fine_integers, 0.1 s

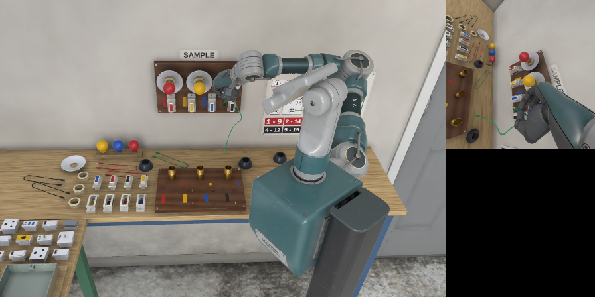R 545 -167 1210, 14 -31 -94, 96 29 5, 0, tips 17 38 107, 19 52 109, 6 46 62, -10 44 56, -23 42 50. Base. Camera -332 578 1916, 60 -50 -63, -62 -78 3
54451,-16735,121026,16951,22555,-2406,0,1701,3813,10671,1916,5237,10890,648,4567,6166,-1042,4392,5568,-2256,4243,5044,0,0,0

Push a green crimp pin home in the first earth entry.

53082,-19154,120436,13715,23264,-2849,0,1910,5299,9769,2203,3737,9859,650,4568,6094,-1049,4398,5561,-2218,4239,5055,-5,-16,0
